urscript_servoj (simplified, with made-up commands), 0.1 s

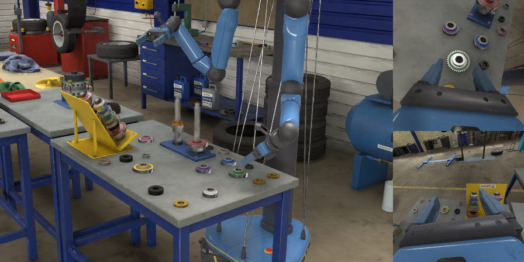R joints 49 3 141 61 -92 147, 459 -356 494, 91 28 -31, 30 -95 0, 94. L joints 41 0 80 44 -101 65, 382 280 84, 20 -72 -66, -96 -28 1, 70. Torso joints 805. Base. Camera 1770 1695 815, -59 -75 -30, -79 62 1
right: servoj([0.8564, 0.0467, 2.4681, 1.0583, -1.6000, 2.5741])
right: rq_move(0)
left: servoj([0.7217, -0.0041, 1.3928, 0.7623, -1.7715, 1.1426])
left: rq_move(64)
set_torso([0.805])
set_base([0.000, 0.000, 0.0000])

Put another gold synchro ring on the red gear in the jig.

left: servoj([0.8275, 0.0499, 1.2871, 0.7440, -1.7454, 1.0808])
set_base([0.000, 0.000, -0.0001])
